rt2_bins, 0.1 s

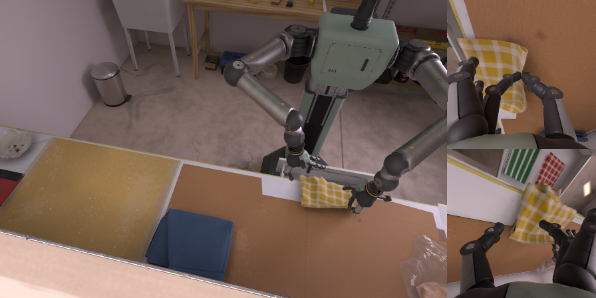R 518 -108 950, 4 31 -95, -53 82 24, 61, tips 0 -40 145, 23 103 129, 0 38 146, -23 100 131. L 599 118 913, -3 -16 -99, 100 2 -4, 0, tips 0 9 146, 23 -77 145, 0 -6 148, -23 -78 145. Base. Camera 1230 -285 1979, -59 -14 -79, -23 97 1

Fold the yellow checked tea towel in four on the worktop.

0 123 127 127 131 129 116 130 128 128 128 128 128 128 128 128 128 128 128 128 128 128 128 128 128 128 255 128 128 128 128 128 128 128 128 128 128 128 128 128 128 128
